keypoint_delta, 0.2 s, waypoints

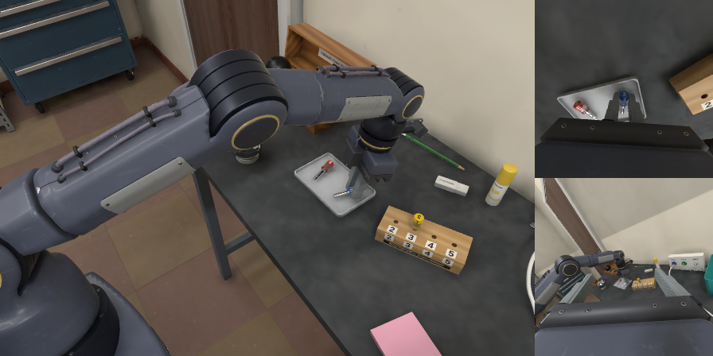R 186 302 61, 15 7 99, 91 37 -17, 110. L 140 613 529, -20 98 -5, 23 0 -97, 15. Camera 632, -4 73 68, 100 6 0

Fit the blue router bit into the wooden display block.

R500500500499500500500500500 L493449490519503520526503492
